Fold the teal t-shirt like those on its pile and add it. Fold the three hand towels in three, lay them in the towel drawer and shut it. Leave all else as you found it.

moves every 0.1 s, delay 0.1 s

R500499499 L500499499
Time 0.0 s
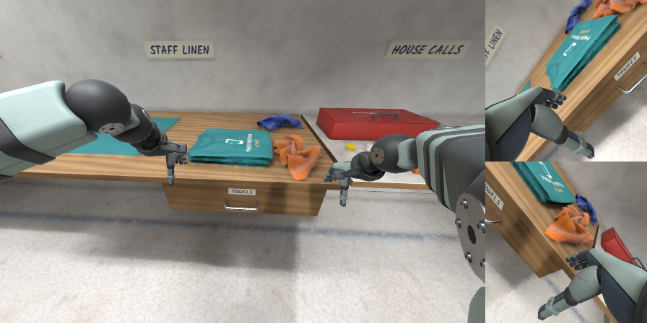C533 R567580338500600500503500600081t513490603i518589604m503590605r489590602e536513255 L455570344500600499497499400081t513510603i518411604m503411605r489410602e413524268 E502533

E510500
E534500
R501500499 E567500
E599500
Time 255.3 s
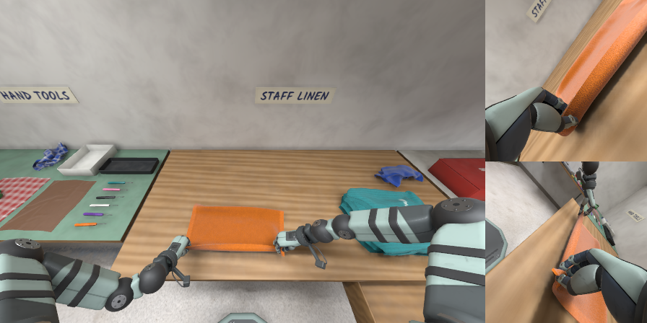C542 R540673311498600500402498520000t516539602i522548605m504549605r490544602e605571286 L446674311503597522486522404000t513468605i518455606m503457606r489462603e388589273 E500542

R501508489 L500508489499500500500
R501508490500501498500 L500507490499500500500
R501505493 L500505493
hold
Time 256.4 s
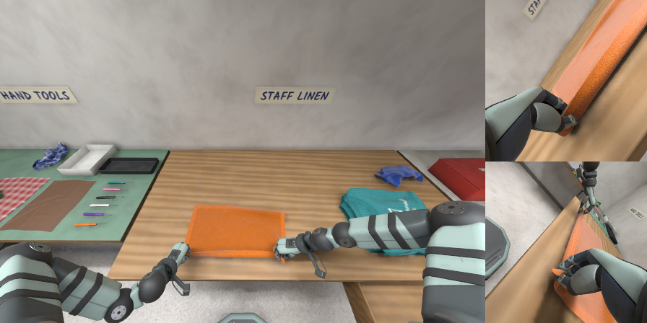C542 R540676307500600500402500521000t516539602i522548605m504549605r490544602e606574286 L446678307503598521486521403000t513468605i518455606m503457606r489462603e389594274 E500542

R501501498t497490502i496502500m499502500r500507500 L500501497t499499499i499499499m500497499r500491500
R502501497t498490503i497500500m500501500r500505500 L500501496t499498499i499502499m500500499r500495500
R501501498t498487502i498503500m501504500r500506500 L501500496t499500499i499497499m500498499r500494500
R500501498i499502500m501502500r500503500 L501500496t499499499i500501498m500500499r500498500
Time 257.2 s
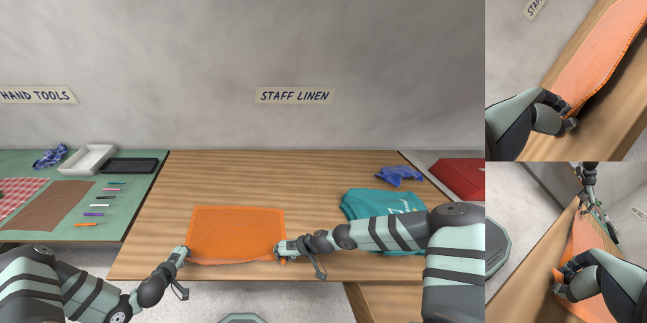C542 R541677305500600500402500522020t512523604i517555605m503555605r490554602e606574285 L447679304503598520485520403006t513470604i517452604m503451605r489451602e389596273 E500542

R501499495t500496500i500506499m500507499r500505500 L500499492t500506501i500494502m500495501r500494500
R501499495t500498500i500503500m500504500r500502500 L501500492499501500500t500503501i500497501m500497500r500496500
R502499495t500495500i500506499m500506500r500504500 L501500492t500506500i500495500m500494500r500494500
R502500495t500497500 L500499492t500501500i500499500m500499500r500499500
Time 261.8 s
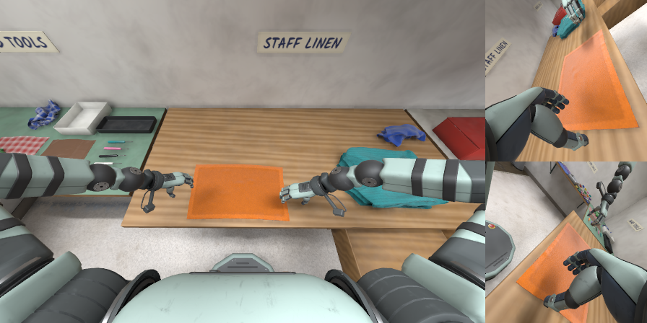C555 R548648308500600500401500512061t513503605i518577605m503577605r490577602e615553274 L444647318500600500418499442061t512497604i518424605m503423605r489424603e393542275 E500555

R486504497 L528501518501508500500
R486504498500498500500 L528501519500507500500
R486504498500498500500 L528502519500507500500
R486504499500498500500e493506511 L528502519500508499500
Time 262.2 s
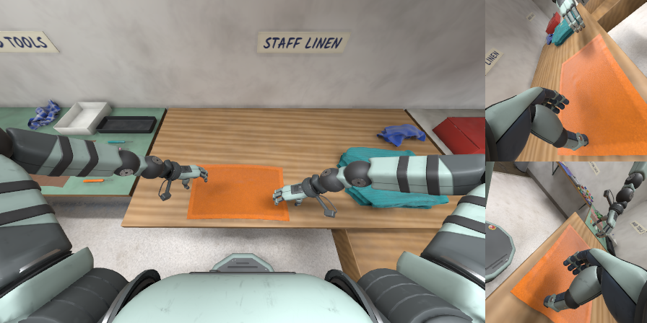C555 R542650307501600500400501509061t513503605i518577605m503577605r490577602e610554280 L456648327499600500412499452061t512497604i518424605m503423605r489424603e403543287 E500555

R486505498500498501500e492507511 L528502519500508499500
R486505498500498501500 L528501518501508500500
R486504498501498500500 L528501518501508500500
R485504498501498500500 L528501519500507500500
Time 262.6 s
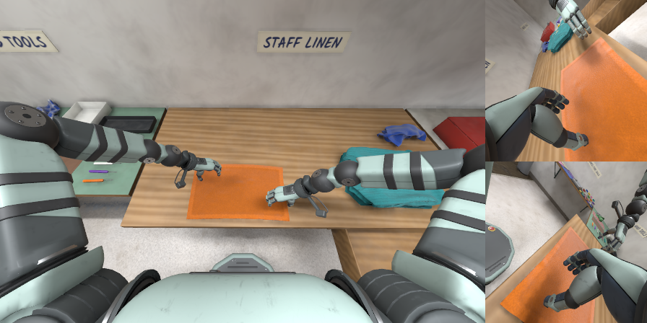C555 R535652306500600500400500506061t513503605i518577605m503577605r490577602e605555286 L470648336500600500407500465061t512497604i518424605m503423605r489424603e416546297 E500555

R485504498500498500500 L527502519500507500500
R486505498500498500500 L527502519500508500500
R486504498500498500500 L527502518500508500500
R486505498500498500500 L527503518501507500500
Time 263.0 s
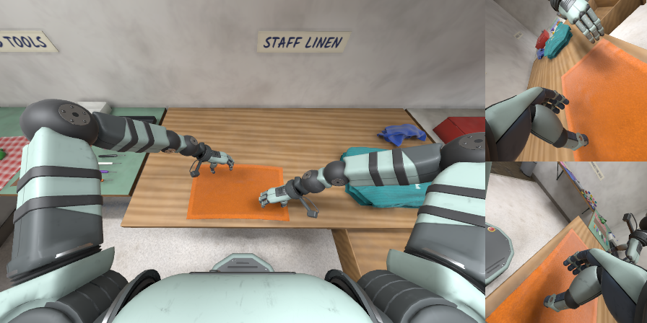C555 R530654306500600500400500503061t513503605i518577605m503577605r490577602e601556290 L480650344500600499403500474061t512497604i518424605m503423605r489424603e425549302 E500555

R488507498 L527507514501507500500
R489509498 L527512510500506500500
R490510498 L526515508500505500500
R490510498 L527516508501505499500
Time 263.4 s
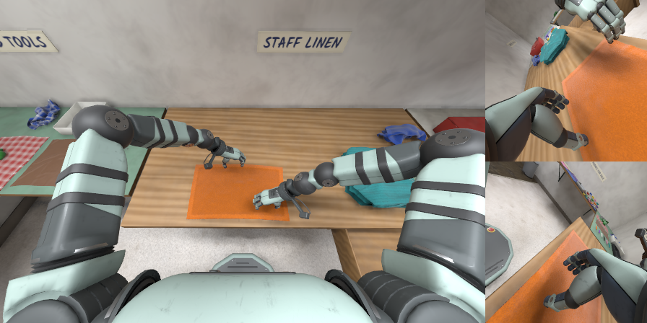C555 R524657306500600500400500502061t513503605i518577605m503577605r490577602e597559294 L492653350499600499401499484061t512497604i518424605m503423605r489424603e436556307 E500555

R490510498 L526515508501506499500
R491510498 L526515508500506500500
R490511498 L526515508500505500500
R490510499 L526516508501505500500
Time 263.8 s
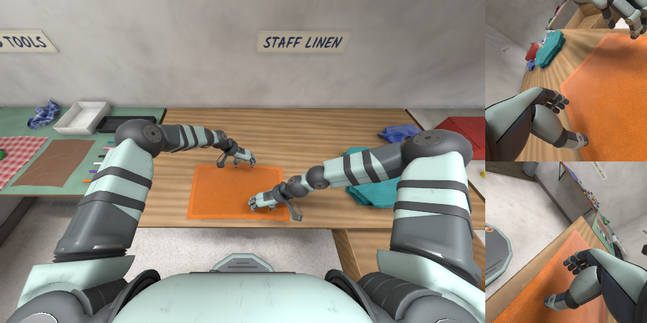C555 R520662305500600500400500502061t513503605i518577605m503577605r490577602e592564299 L505661355500600499400500494061t512497604i518424605m503423605r489424603e450570309 E500555

R490510499 L526516509501506500500
R491510498 L524515508500505500500
R494511498 L515513503500503500500
R498511499 L504511500
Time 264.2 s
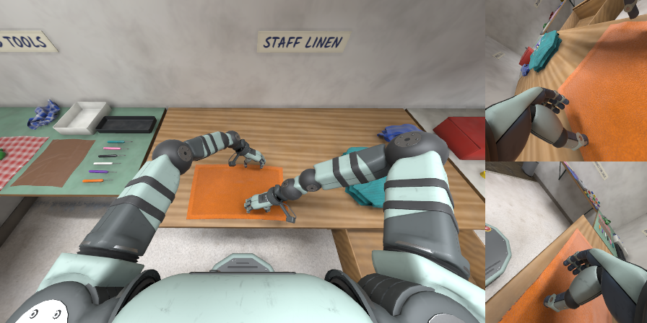C555 R516666305500600500400500502061t513503605i518577605m503577605r490577602e588567301 L515667358500600499400500501061t512497604i518424605m503423605r489424603e460583307 E500555

R499511499e500512501 L499510500
R499510499 L498510498
R500508499 L498508498
R500507499 L498506498
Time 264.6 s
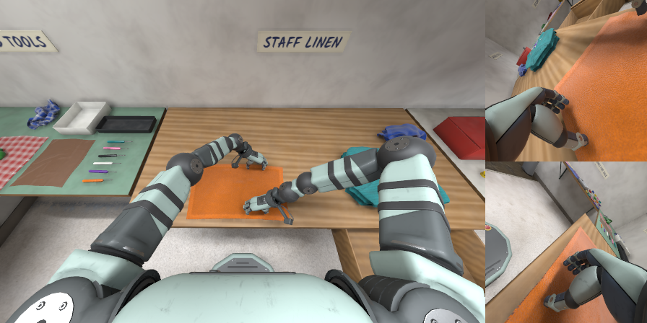C555 R516671305500600500400500502061t513503605i518577605m503577605r490577602e588571301 L517672359500600499400500502061t512497604i518424605m503423605r489424603e464590305 E500555

R499506499 L499505498
R499505499 L499504498
hold
R500501499 L498500497
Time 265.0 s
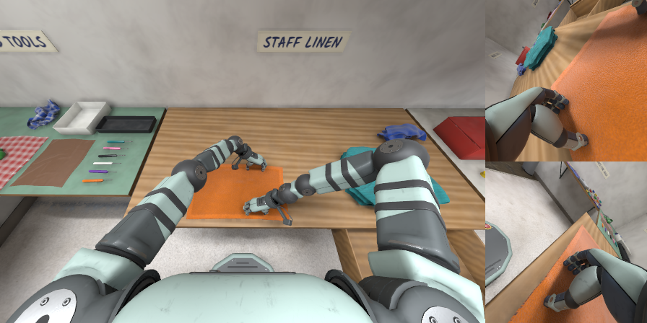C555 R515674305500600500400500502061t513503605i518577605m503577605r490577602e587573302 L517675359500600500400500501061t512497604i518424605m503423605r489424603e465595303 E500555

hold
Li500499500
Lt500501500
R500501499t500499500 L498501497
R500503499m501500501 L498503497
Lm500501500
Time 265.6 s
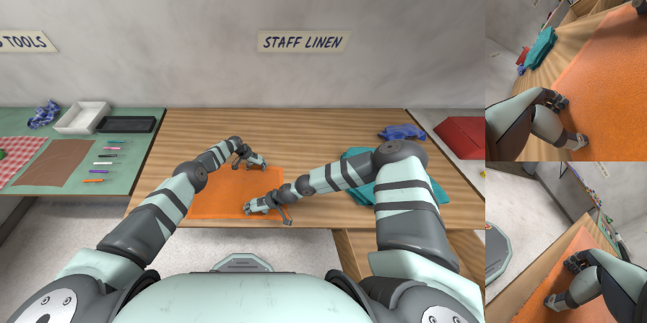C555 R516674305500600500400500502062t512503605i518577605m503577605r490577602e587573302 L517675359500600500400500502062t512498604i518424605m503423605r489424603e466596303 E500555

Ri499500501
hold
Lt501500500
Rt500501500m500498500r500498500 Lt500498500i500501500m500502500r500501500
Rt500502500i500498500m500497500 Lt500495500i500502500r500504500
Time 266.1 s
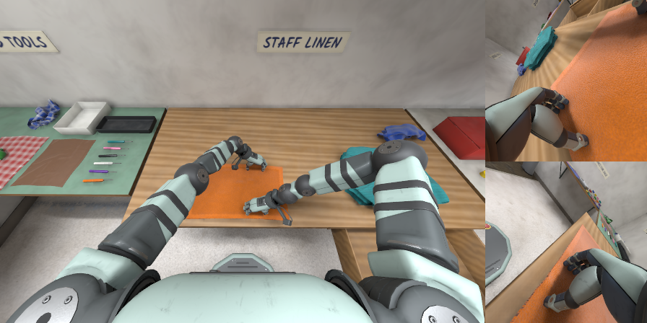C555 R515675306499600500400499502062t512502605i517576606m503577606r490577602e587574302 L517675360500600500400500502062t513498604i518424605m503423605r489424603e466597302 E500555

Lt501486500i500507500m500504500r500506500
Lt501477499i500513500m500507500
Rt501506500i500499500r500497500 Lt501479498m500508500r500504500
Rt501517499i500493500m500495499 Lt501488499m500507500r500506500
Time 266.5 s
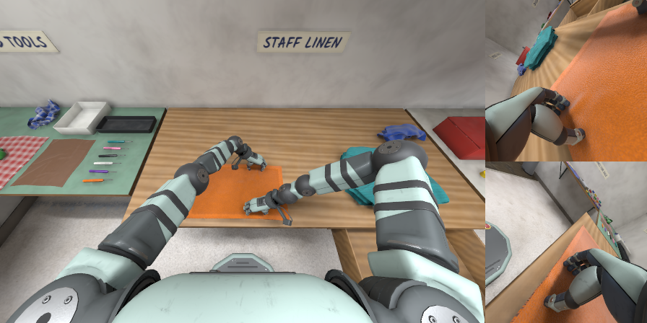C555 R515675305499600500400499502060t512503604i517576606m503575605r490575602e587574302 L517675360500600500400500501042t513485604i518431606m503428605r489429603e466597302 E500555

Rt502527497i500487500m500492499r500497500 Lt500495499i500506499m500506500r500506500
Rt502530494i500482499m500489499r500496500 Lt500502500i500502499m500503500r500503500
Rt501519495i500485498m500490499r500493500 Lt499510501i500497500m500498500r500497500
Rt500506499m500491500r500491500 Lt499514501i500493500m500495500r500494500
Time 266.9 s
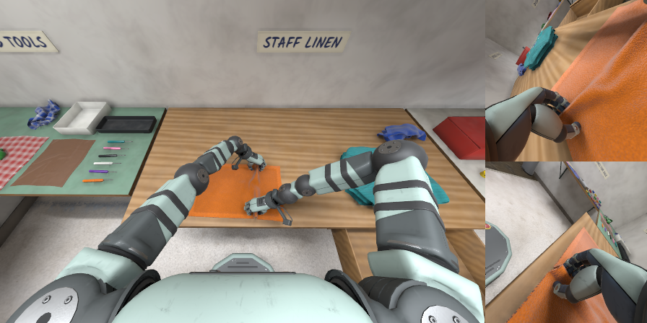C555 R515675305499600500400499502022t514530601i517564605m503566604r490570602e587574302 L517675360500600500400500502030t513478603i518436605m503434605r489434603e466597302 E500555

Rt499497502m500493500r500489500 Lt499515501i500492501m500495501
Rt499494503i500499500r500490500 Lt500513500i500493500m500495501
Rt499494503r500492500 Lt500511500i500494500
Rt500494502i500501501m500498501 Lt500508500m500497501
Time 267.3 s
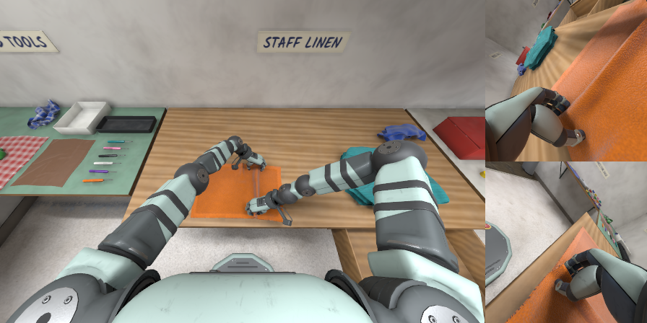C555 R516675305500600500400500502016t513530602i517558604m503558604r490558602e587574302 L517675360500600500400500501050t512492604i518429605m503429605r489429603e466597302 E500555

Rt500495501m500499501 L499502496t500500501i500501500m500501500r500502500
Rt500493501i500503501m500502501r500503500 Lt500493500i500503500m500501500r500505500
Rt500488502i500508501m500507501r500510500 Lt501482499i500509500m500504500
Rt500485501i500511500m500510500r500512500 Lt502472496i500514499m500507500
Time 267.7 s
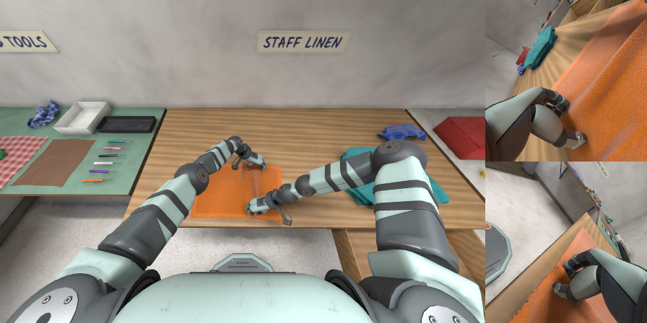C555 R516675305500600500400500502021t513525604i517558605m503558605r490556602e587574302 L517675360500600500400500501051t512493605i518429605m503429605r489432603e466597302 E500555

Rt500486500i500510500m500510500r500510500 Lt502471493i500516498m500509499r500503500
Rt500488500i501508500m500509500r500506500 Lt501484496m500508499r500506500
Rt500490500i501506501 Lt500497500m500507500r500508500
Rm500505501 Lt499505503i500502501r500508500
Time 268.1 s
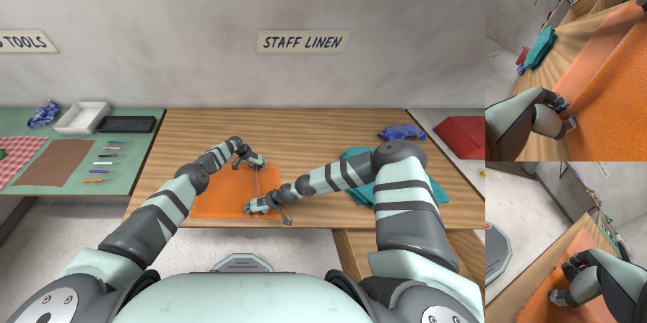C555 R516675305500600500400500502045t513511604i518568605m503569605r490568602e587574302 L517675359500600500400500502011t514466600i518444604m503439604r489437603e466597302 E500555

Rt499500500i500499500m500500501r500498500 Lt499506503i500500501r500506500
Rt500506500r500496500 Lt500508502i500497501m500499501r500501500
Rt501517498i500493499m500496499 Lt500513502i500492501m500495501r500494500
Rt502526496i499487499m500493499 Lt500516502i500489501m500492501r500491500
